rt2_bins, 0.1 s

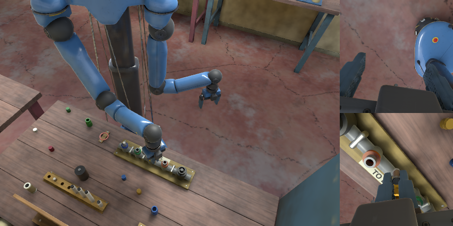R 485 167 133, 1 1 -100, 52 -86 0, 12. L 105 500 80, 0 0 -100, 26 -97 0, 94. Base. Camera 986 176 1135, -61 7 -79, 7 100 3

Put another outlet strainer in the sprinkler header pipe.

0 126 139 126 128 129 128 232 128 128 128 128 128 128 0 128 128 128
